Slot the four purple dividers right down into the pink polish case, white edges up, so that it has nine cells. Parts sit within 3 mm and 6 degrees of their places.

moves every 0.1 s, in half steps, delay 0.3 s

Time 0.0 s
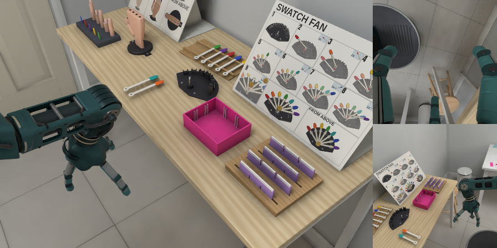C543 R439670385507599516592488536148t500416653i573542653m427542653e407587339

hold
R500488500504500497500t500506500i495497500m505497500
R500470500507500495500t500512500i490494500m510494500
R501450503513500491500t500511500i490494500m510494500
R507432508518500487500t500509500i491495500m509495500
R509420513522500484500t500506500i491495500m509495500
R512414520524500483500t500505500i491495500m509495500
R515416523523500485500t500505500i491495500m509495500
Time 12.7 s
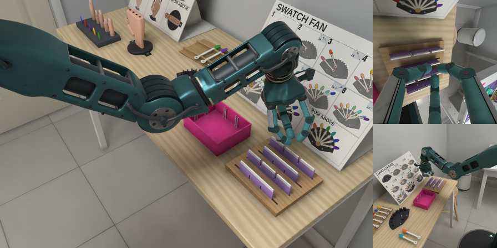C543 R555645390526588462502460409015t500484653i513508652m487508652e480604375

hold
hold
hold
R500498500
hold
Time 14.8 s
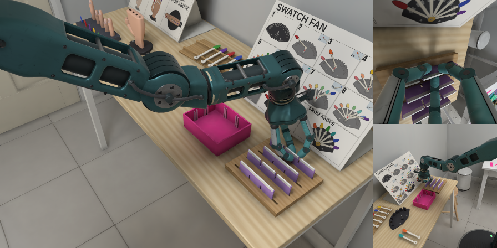C543 R560663393527588462503460409015t500484653i513508652m487508652e483594376

hold
Rt500506500i495497500m505497500
Rt500506500i495497500m505497500
Rt500501499i495497499m501500499
Rt500502499m503498499
Rt500509496i490494494m512493493
Rt500516492i483490488m521488486
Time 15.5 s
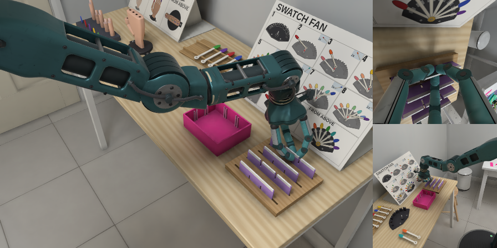C543 R560662393527588462503460409005t500490653i509505653m490506654e483594376

Rt500520488i477487482m527484480
hold
R500492500i477487483
R500478500t500517489m526485481
R499460502t500518489i478487483
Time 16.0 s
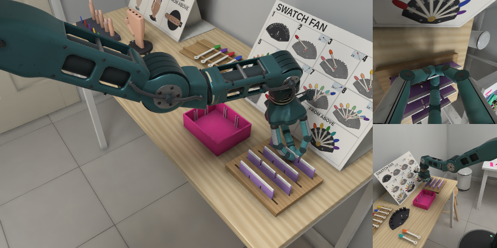C543 R560663393527588462503460409000t500494652i506503652m491505653e483594376

R496440503
R481432515
R456440538
R433456556501498503500
R423470564503498504500
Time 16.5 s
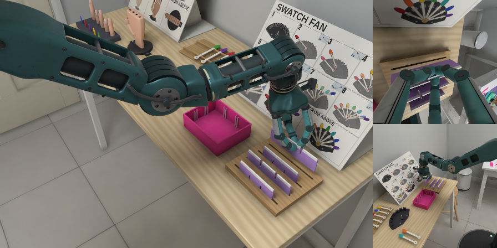C543 R559652393527588462503460408000t500494652i506503652m491505653e482595376

R419484567
R419492567502498501500
R419498567504498502500
R419502567
R425508563503498504500
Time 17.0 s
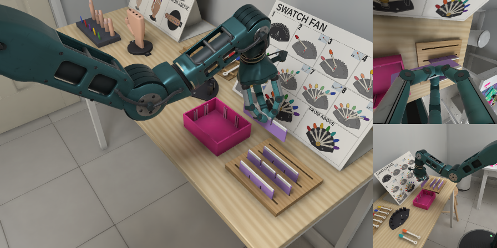C543 R540643409527589464504462408000t500494652i506503652m491505653e472603382

R434512554
R451516540
R469518525502500501500
R485514512
R494508504
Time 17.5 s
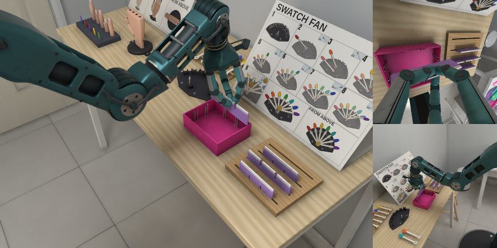C543 R521645425526591467507464407000t500494652i506503652m491505653e461609388

R499502502
hold
hold
hold
R503510499497502505500
R505520498493504510500
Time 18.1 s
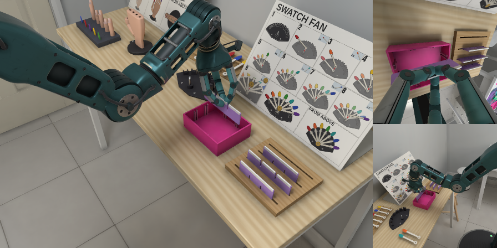C543 R518647428526591467507465407000t500494652i506503652m491505653e458610388

R504520500
R503514499
R501508498
R502504496
R501506498497500496500
